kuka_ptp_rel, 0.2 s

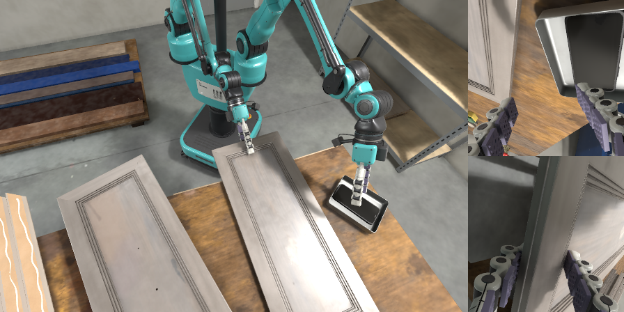R joints -56 35 151 -13 39 107, 431 345 7, 55 56 -62, 44 43 79, 43. L joints 53 29 117 14 54 20, 499 722 117, 51 35 -78, -86 30 -43, 67. Torso joints 14. Camera 864 475 722, -46 -20 -87, -42 91 2

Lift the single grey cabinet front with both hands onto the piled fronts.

R: GRIP(28.3)
L: PTP_REL {A1 2.38, A2 2.20, A3 -1.56, A4 9.45, A5 4.03, A6 -4.17}
L: GRIP(62.2)
